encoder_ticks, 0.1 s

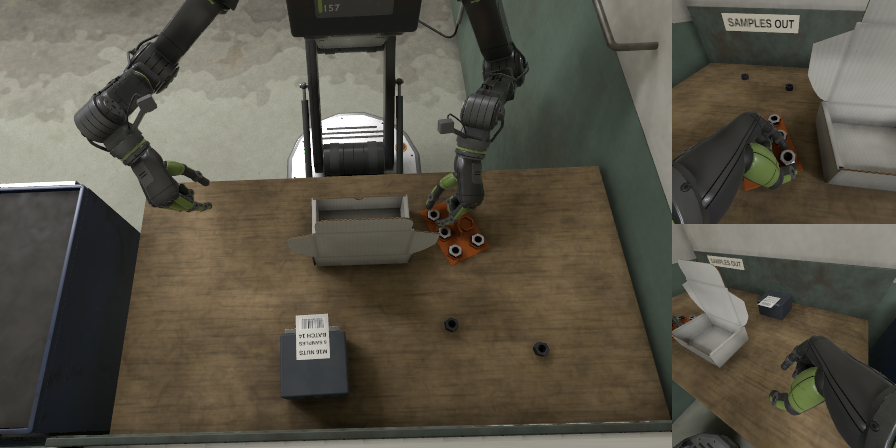R joints 23 48 6 100 83 -86 16, 468 -312 971, -13 58 -80, 98 18 -2, 22, tips 15 21 125, 15 72 125, 6 43 74, -10 40 66, -22 39 60. L joints 11 28 -15 123 23 -73 65, 487 159 875, 23 -55 -80, -92 -39 0, 17, tips 15 -24 124, 15 -67 125, 7 -45 62, -10 -43 56, -22 -42 51. Torso joints 396. Base. Camera 888 -31 1774, -39 -3 -92, 2 100 -4
2313,2597,2115,3183,2996,1070,2227,22,15,21,125,15,72,125,6,43,74,-10,40,66,-22,39,60,2178,2362,1880,3446,2308,1212,2787,17,15,-24,124,15,-67,125,7,-45,62,-10,-43,56,-22,-42,51,396,0,0,2048

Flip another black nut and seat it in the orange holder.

2313,2597,2115,3183,2996,1070,2227,22,15,20,124,15,72,125,7,44,75,-10,40,66,-21,39,60,2185,2363,1882,3451,2313,1200,2789,17,16,-24,124,15,-67,125,7,-46,62,-10,-43,55,-21,-41,52,396,0,0,2048
